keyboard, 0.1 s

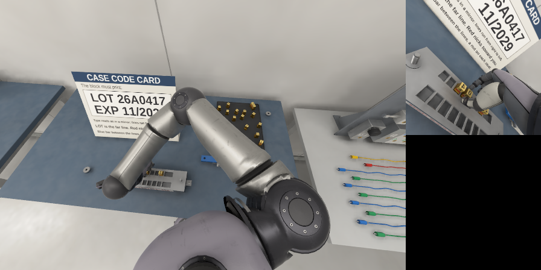R -230 596 182, 1 100 -1, 16 1 99, 12, tips 13 22 105, 13 56 105, 5 37 60, -8 34 55. Base. Head -25 59. Camera 644, 0 86 51, 100 0 0

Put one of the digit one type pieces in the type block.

> r8 x1
